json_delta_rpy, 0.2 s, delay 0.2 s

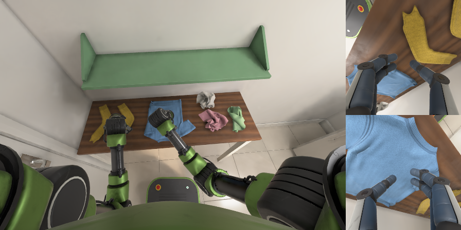R 480 55 873, 11 16 -98, -74 68 3, 29, tips 0 -24 145, 12 22 147, -12 22 147. L 450 282 907, 23 -5 -97, 73 67 14, 26, tips 0 22 145, 12 -21 146, -12 -21 146. Base. Camera 101 1 1612, 52 0 -85, 0 -100 0

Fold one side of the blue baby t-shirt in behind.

{"right": {"position": {"x": -1.5, "y": 21.4, "z": -7.8}, "rotation": {"roll": 0.6, "pitch": 1.2, "yaw": -6.4}}, "left": {"position": {"x": 4.9, "y": 23.6, "z": 1.2}, "rotation": {"roll": 0.1, "pitch": -0.1, "yaw": 2.9}}}
